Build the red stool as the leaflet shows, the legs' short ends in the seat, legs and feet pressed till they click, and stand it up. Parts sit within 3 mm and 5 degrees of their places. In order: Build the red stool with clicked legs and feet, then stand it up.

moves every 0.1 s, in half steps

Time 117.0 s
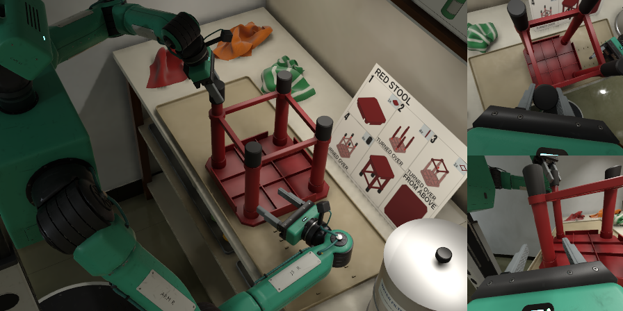C546 R519810509428500569569499572071e482810417 L488772563541591500499500400041e409756629

L497536500
L497540500
L497544500
L497540500
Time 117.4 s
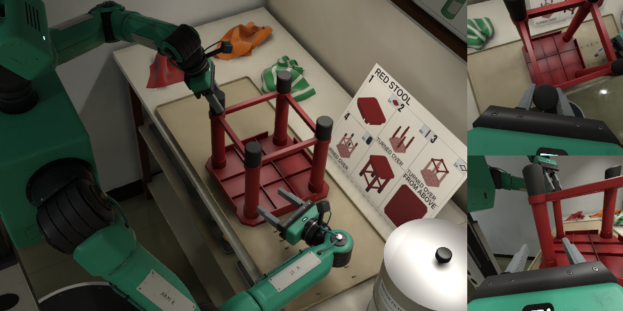C546 R519810509428500569569499572071e482810417 L488781563541591500499500400041e406760629

L497532500
L498526501
L498524501
L497514500
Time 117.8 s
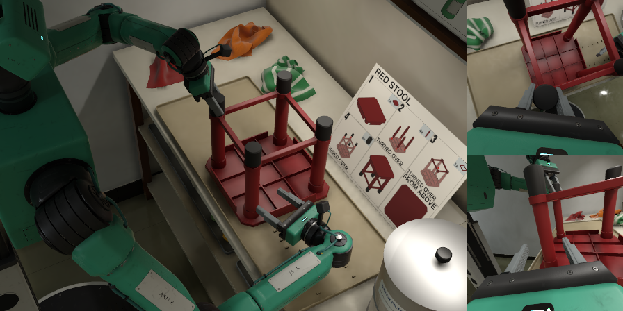C546 R519810509428500569569499572071e482810417 L488782563542591500499500400041e405761629

L497504500
L497496500
L497490500
L497488500
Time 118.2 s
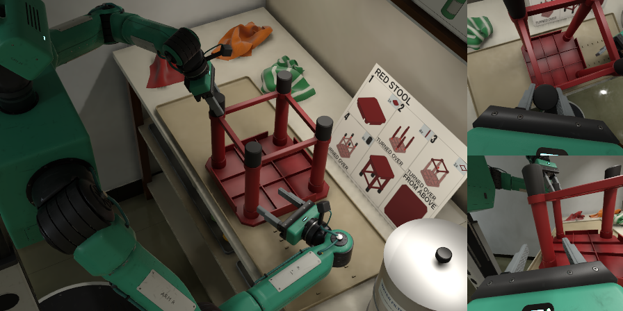C546 R519810509428500569569499572071e482810417 L488782563541591500499500400041e405761629

hold
hold
hold
hold
L497500500
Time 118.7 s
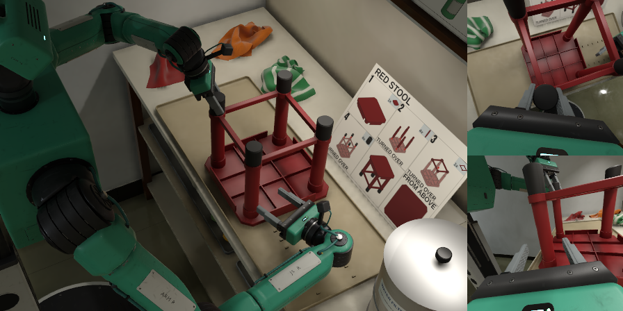C546 R519810509428500569569499572071e482810417 L488782563541591500499500400041e406761629

L497504500502500499523
hold
hold
hold
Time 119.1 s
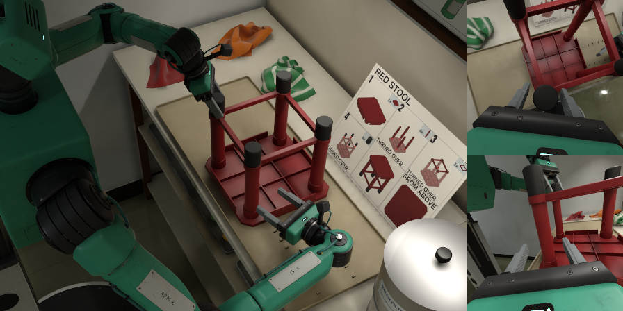C546 R519810509428500569569499572071e482810417 L488782563541591500499501400064e405761629

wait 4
L497500500
hold
hold
hold
L484476500
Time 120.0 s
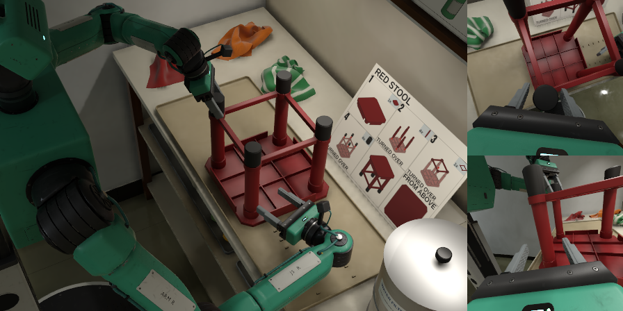C546 R519810509428500569569499572071e482810417 L487782563541591500499501400064e405761629

L472448499
L463424501497502500500e494460515
L460422501493506498500
L472450507486516496500
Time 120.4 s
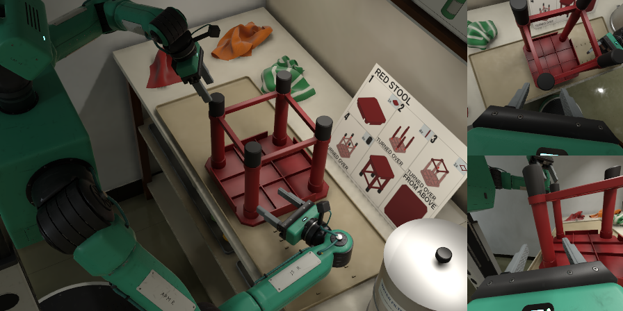C546 R519810509428500569569499572071e482810417 L480767564542590496495497400064e403754632

L489488511479524493503
L496510514474528493500
L496512514474528493500
L497512512475528491500
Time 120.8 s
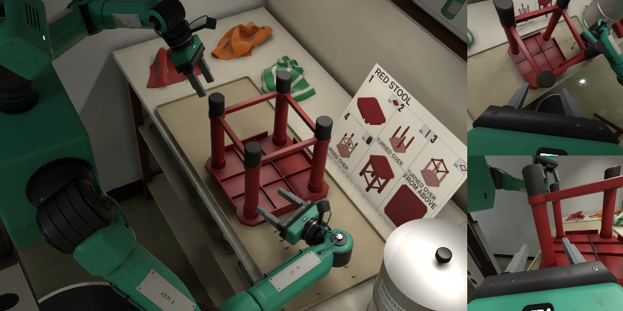C546 R519810509428500569569499572071e482810417 L479769567543585470475480405067e390758636

L499512511474528490500
L497514512476526489500
L497518512476526489500
L499522511476528486500
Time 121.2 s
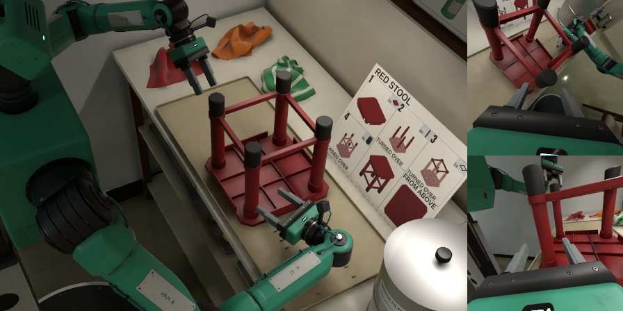C546 R519810509428500569569499572071e482810417 L479772569542575449457468416067e378764636

L500524510478526485500
L502528509478526482500
L503532508480526480503
L503536508480524478500
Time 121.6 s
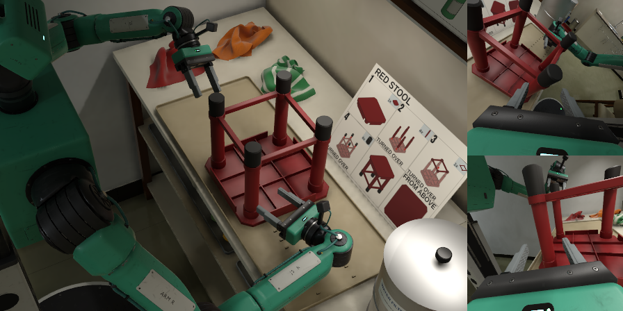C546 R519810509428500569569499572071e482810417 L480779572538558428434462435070e372772634

L502538506481522476500
L504542505480522475500
L504544505482522474500
L504546505482520474500
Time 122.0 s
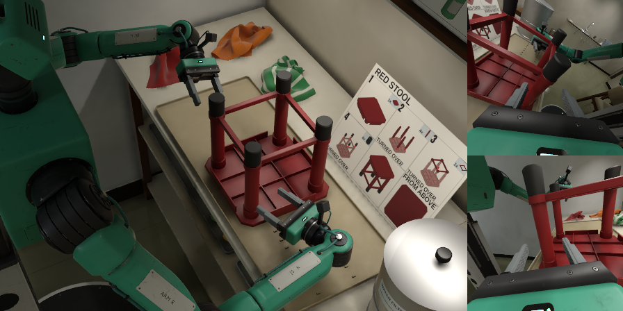C546 R519810509428500569569499572071e482810417 L481789574535539415418468452070e370783629

L507544505482520474500
L507546505482520474500
L505546506483520472500
L502546506483520472500
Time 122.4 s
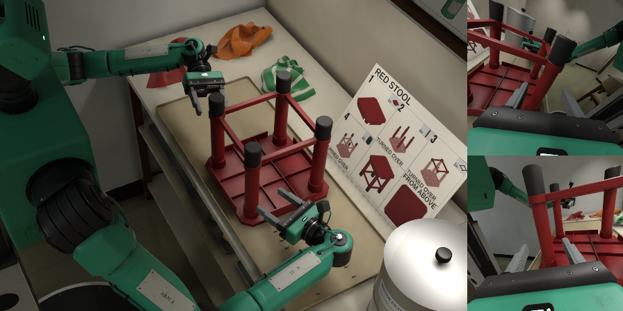C546 R519810509428500569569499572071e482810417 L482799575527520406407481469070e373794621

L502544506482520474500
L502544506482520474500
L502542506485520474503
L502534506488516481500
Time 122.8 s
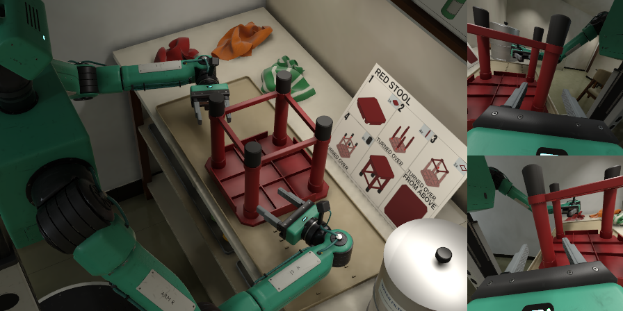C546 R519810509428500569569499572071e482810417 L483808577517505401402495483072e382801613

L501522504492510486500
L498510501
L499502498499502498500
hold
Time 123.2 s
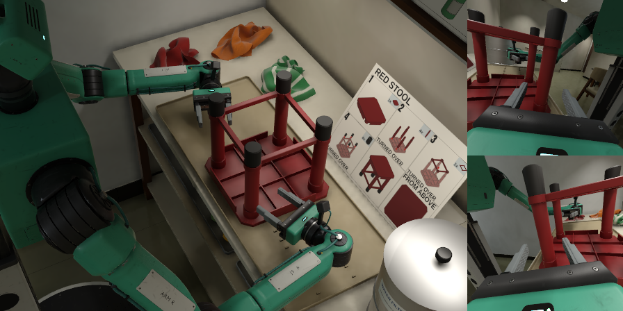C546 R519810509428500569569499572071e482810417 L483811577512499401401500488073e386802610

hold
hold
hold
R481498515 L500498474
R462498533 L502498448
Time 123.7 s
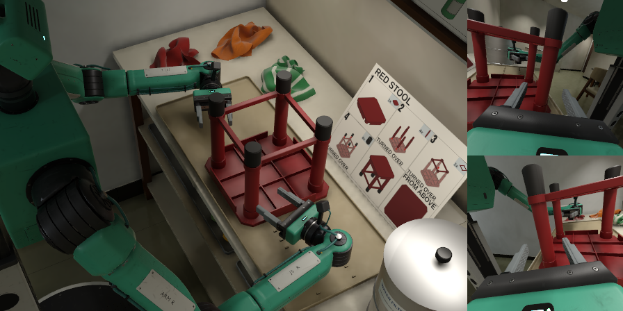C546 R518810510428500569569499572071e482811417 L484811576512499401401500488073e386803610

R446498545500498500500 L504498428
R444498549e477520526 L508498423
R452498543 L506498434
R464498531 L504498451500498500500
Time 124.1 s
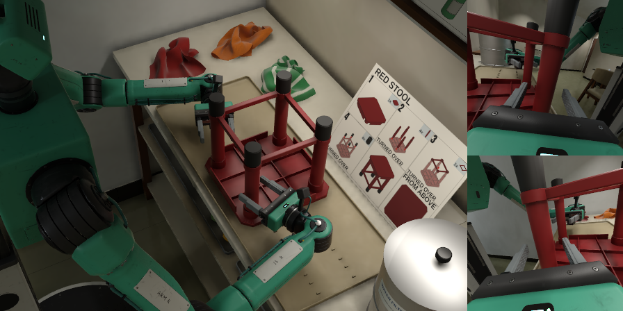C546 R508810519427500568568499573071e477815421 L485811562512499401401500488073e386807605

R480498516 L502498473
hold
L499498498
R499498498500500500460 L499498498500500500460
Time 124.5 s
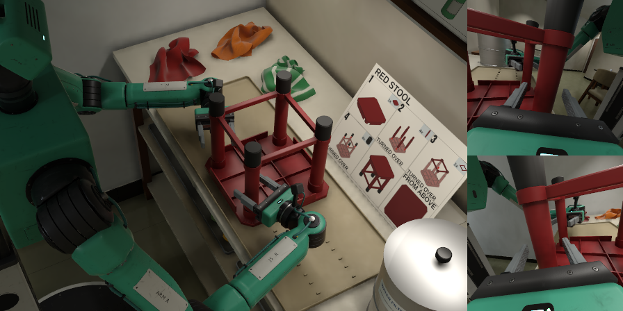C546 R504810522427500568568499573071e476816422 L486811557512500401401500488073e386808604

R499498498500500500460 L497498500500500500460
R499498498500500500460 L497498500500500500460
R499498498500500500460 L497498500500500500460
R499498498500500500490
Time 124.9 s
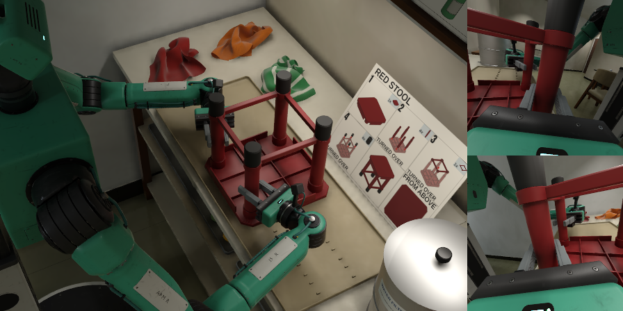C546 R504810522427500568568500573037e476816422 L486811557512499401401500488037e385808604

R499498498500500500490
R499498498500500500490
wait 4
R497472500498500501500 L497472500498500501500
R497444500497500505500 L497444500497500505500
R496426498493500513500 L496424498493500513500
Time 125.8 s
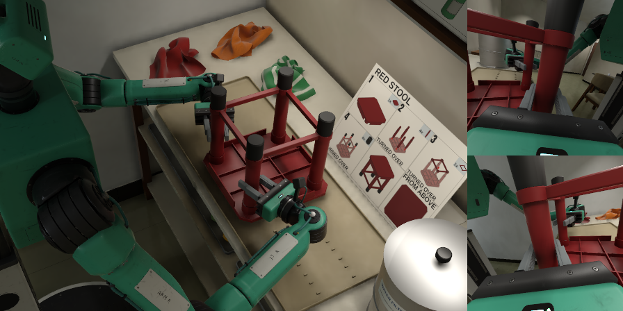C546 R505805523427499568568504573037e477815421 L486806557513498401401496488037e385807606

R495420497489500524500 L495418497487500523500
R499420498487500528500 L498420497485500527500
R500422500486500531500 L500422500485500530500
R503426500486500531500 L503428500484500531500
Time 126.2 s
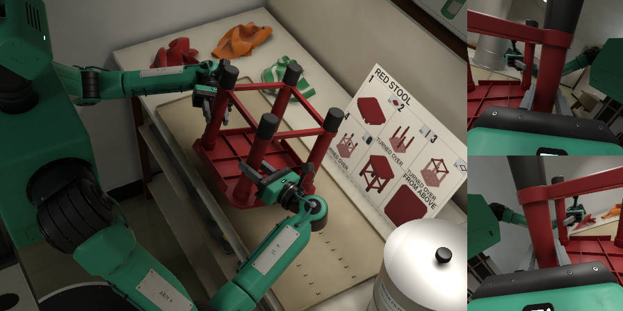C546 R504789522428491569565528571037e479813420 L486789557514490401405472489037e385803610

R504430502486500531500 L504432502482500529500
R507436502488500530500 L505438503484500528500
R508442504488500530500 L509442505485500530500
R512448506486502531500 L511448507484500531500
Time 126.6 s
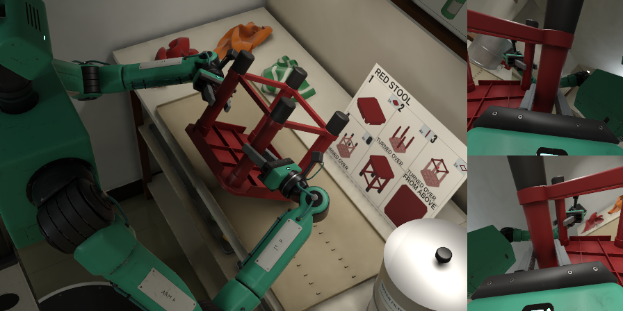C546 R507774524433481571552555565037e482811419 L488775558518480404417445496037e385801612

R513454507486502531500 L513454507484500531500
R516458508486500531500 L515460509484498531500
R517462509486500531500 L516464508484498531500
R520466510486502531500 L519468511484500531500
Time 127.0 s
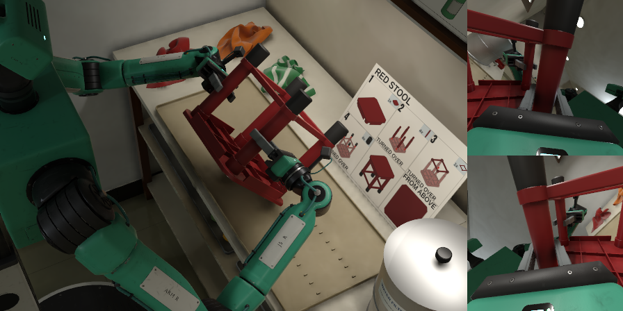C546 R511766526438473574535575556037e485809419 L492767561524473407434425505037e386798614

R520470510488502530500e506496508 L521470511484500531500
R523472510488502530500e507496509 L521472511484500531500
R524474511486502531500e511492507 L523474513484498531500
R526476513486502531500e512490506 L526476513485498532500
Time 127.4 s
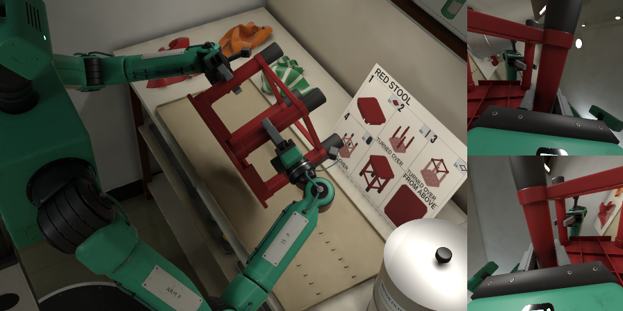C546 R516761529446468578515588546037e487807419 L498762564532468411454412515037e388796616

R527478515486502531500e514488504 L527480515483500534500
R528482513485502532500e515488503 L527482515483500534500
R528484513485502532500e515488503 L528484513483498534500
R530486515485502532500e514488504 L530488515483498534500
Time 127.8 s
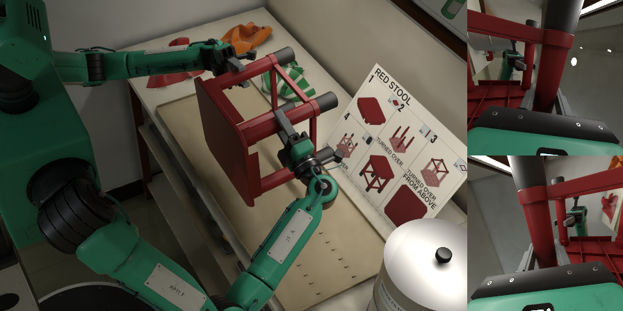C546 R522758532454466582494593535037e490804418 L504759567539466415475407526037e389793618

R530488515484502531500e517486505 L530490515483500534500
R531492516484500531500 L530492515483500534500
R531496516485500532500 L530496515484500535500
R530496515485502532500 L530498515484500535500
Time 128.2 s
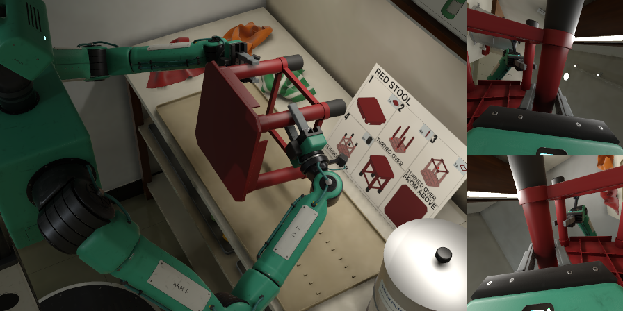C546 R530757536464466587467592522037e493801419 L512758571549467420502408540037e391789620

R530498515482502532500 L530500515483500534500
R530502515482502532500 L530502515483500534500
R530506515483502534500 L530506515484500535500
R530510515483502534500 L527510515483500536500
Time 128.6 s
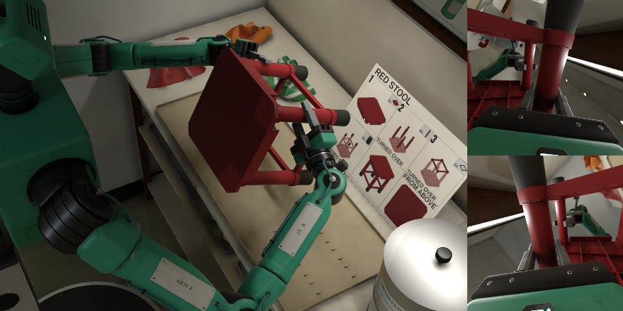C546 R537759540472470591445583510037e497797417 L519760575557470424524418551037e393786622

R527510515483500534500 L527510515483500536500
R526512513483502534500 L526514513483500536500
R526516513483502534500 L526518513483500536500
R524522511482500535500 L524522511483500536500
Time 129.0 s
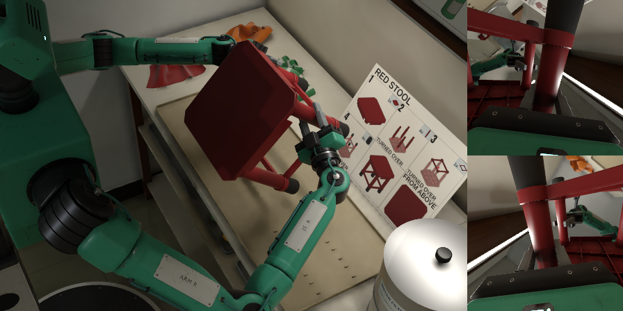C546 R544763543479476595425567500037e500793417 L525764578565476428544434561037e395781624

R524526511482500535500 L521528511483500536500
R521532511482500535500 L520534512483500536500
R520538510482502535500 L519538511484502535500
R516544508482502535500 L517544509484502535500
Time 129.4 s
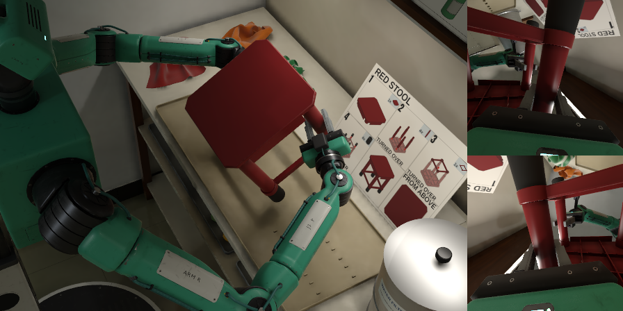C546 R549771546485484598411545493037e503789416 L530773581570484430558456568037e398778625

R516550508483500536500 L513550507483500536500
R515558506482500535500 L511560507483500536500
R512564506482500535500 L511566507483502536500
R510572503482502535500 L508572504483502536500
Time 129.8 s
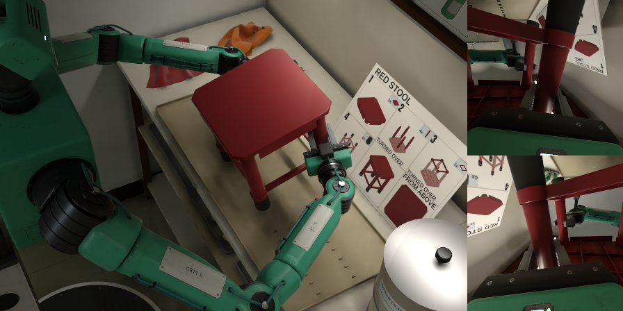C546 R552786547487494599403519489037e504787417 L534787582573493432566481573037e400777625

R507572502485502532500 L505574503483502534500
R504560502487500526500 L501562502488500527500
R503542500490500520500 L498542501490500520500
R499518498 L497520500
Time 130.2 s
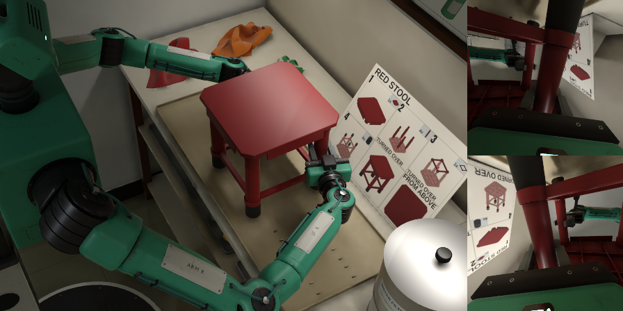C546 R553798548487500599401503487037e504788419 L535799583574500432568498574037e402777623

hold
R498494497
hold
hold
R500502500498502504500 L497502500498500504500
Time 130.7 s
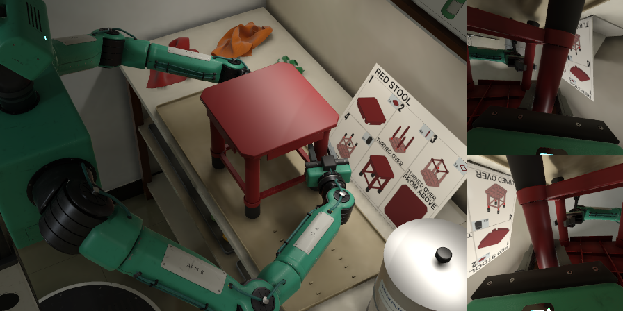C546 R553798548488500599401502488037e504788419 L535800583573500432568499573037e402778623

R500508500497502505500 L498510501497500505500
R501510502 L498512501497502505500
R503510500497500505535 L500512500498500504535
L497506500498500504500
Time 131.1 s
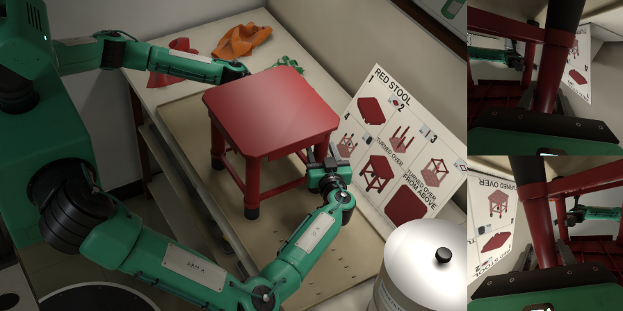C546 R554801548487502599401499487062e505788420 L535803583573500432568501573054e403779622

R496502498 L497500500
hold
hold
hold
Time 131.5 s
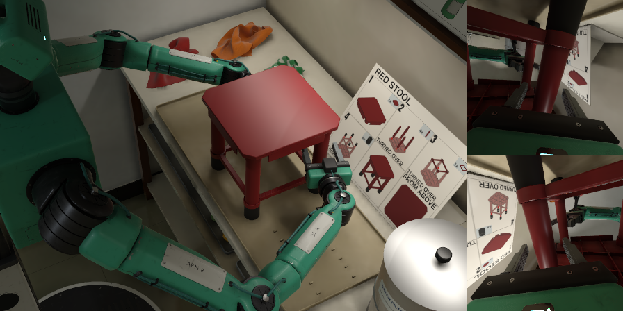C546 R554801548488502599401498488072e505788420 L535803584573501432568502573072e404778622

hold
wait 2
R500498477 L481496515
R503496452 L464496531
R504494428 L443494545
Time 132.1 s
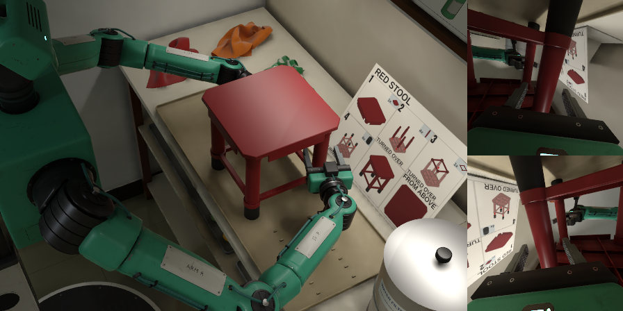C546 R554801545488502599401498488072e504787416 L533803586573501432568502573072e400778624

R500492413 L430490550
R481482411 L419480536
R461468418 L411470514
R449462428 L412462498
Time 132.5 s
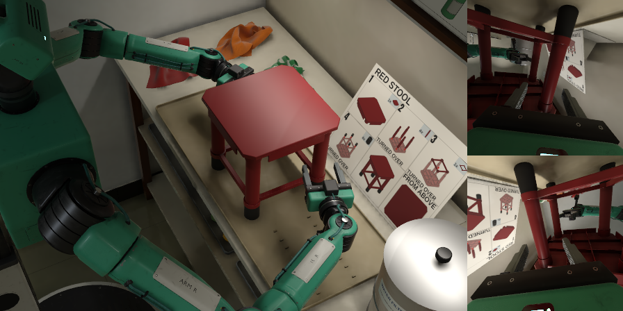C546 R551798525488502599401499488072e500784398 L515799595574501432568502574072e383774631

R449462438e473486430 L420462492
R458470454 L438470493500502500500
R471478469 L458480495
R485488484 L478488497
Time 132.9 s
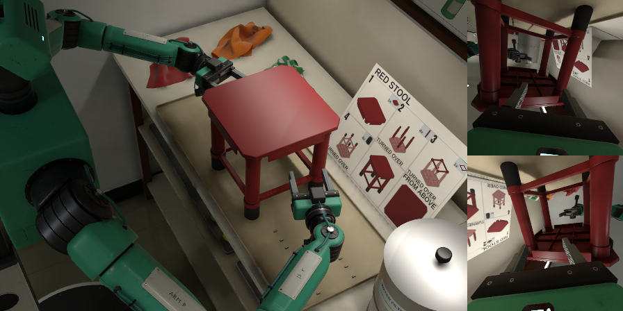C546 R542791515488502599401499488072e495781385 L501793593573501432568502573072e370770635

hold
hold
hold
L499498498
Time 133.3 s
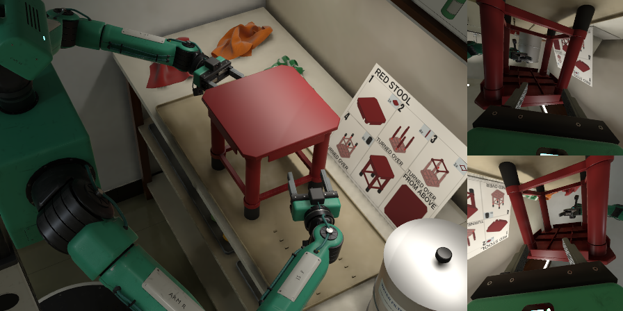C546 R542791514488502599401498488072e495781384 L500793593573501432568503573072e369769636

hold
hold
hold
hold
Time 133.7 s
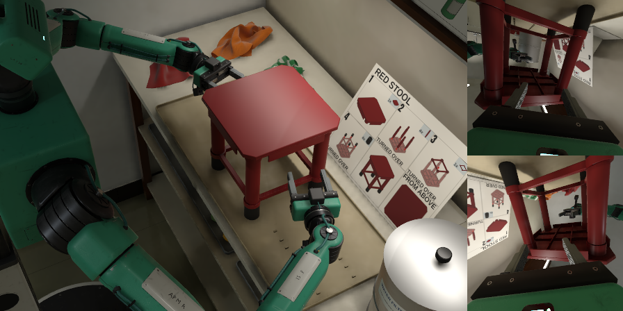C546 R542791514488502599401498488072e495781384 L500793593573501432568503573072e369769635

hold
hold
hold
hold
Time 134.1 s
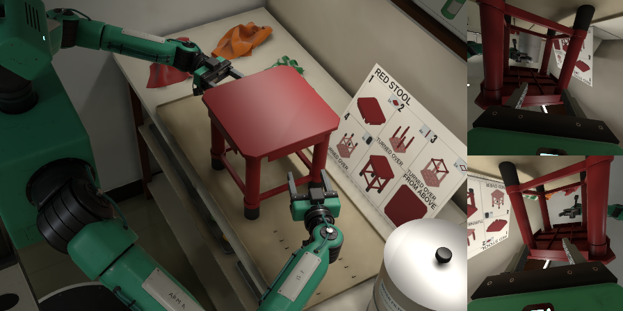C546 R542791514488502599401498488072e495781384 L500793593573501432568503573072e369769635

done
